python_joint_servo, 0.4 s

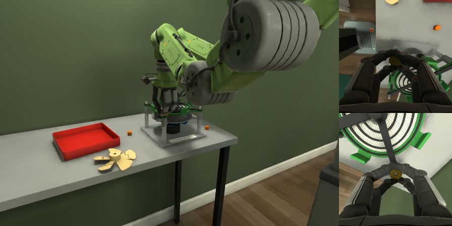R joints -14 34 12 65 124 142 112, 603 -66 955, 0 0 -100, 89 46 0, 0, tips 19 -6 146, 18 2 144, -18 9 146, -18 -1 144. L joints -13 -19 64 70 63 -151 -102, 454 110 955, 0 0 -100, 100 3 0, 0, tips 20 0 142, 18 -9 146, -18 -1 143, -18 7 146. Torso joints 783. Base. Camera -171 519 1205, 78 -54 -32, -56 -83 2
right.servo_j([-0.247, 0.585, 0.204, 1.132, 2.172, 2.480, 1.947])
right.gripper.move(0.000)
right.move_thumb(0.019, -0.006, 0.146)
right.move_index(0.018, 0.002, 0.144)
right.move_middle(-0.018, 0.009, 0.146)
right.move_ring(-0.018, -0.001, 0.144)
left.servo_j([-0.231, -0.337, 1.109, 1.220, 1.091, -2.634, -1.787])
left.gripper.move(0.000)
left.move_thumb(0.020, 0.000, 0.142)
left.move_index(0.018, -0.009, 0.146)
left.move_middle(-0.018, -0.001, 0.143)
left.move_ring(-0.018, 0.007, 0.146)
torso.move(0.783)
base.move(0.000, 0.000, 0.000)

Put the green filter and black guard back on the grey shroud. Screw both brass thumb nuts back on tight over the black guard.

right.servo_j([-0.249, 0.571, 0.230, 1.128, 2.167, 2.482, 1.809])
right.move_thumb(0.019, 0.000, 0.143)
right.move_index(0.018, -0.002, 0.141)
right.move_middle(-0.018, -0.004, 0.141)
right.move_ring(-0.018, 0.003, 0.141)
left.servo_j([-0.231, -0.354, 1.148, 1.191, 1.080, -2.621, -1.654])
left.move_thumb(0.018, 0.001, 0.143)
left.move_index(0.018, 0.003, 0.141)
left.move_middle(-0.018, 0.004, 0.141)
left.move_ring(-0.018, -0.004, 0.141)
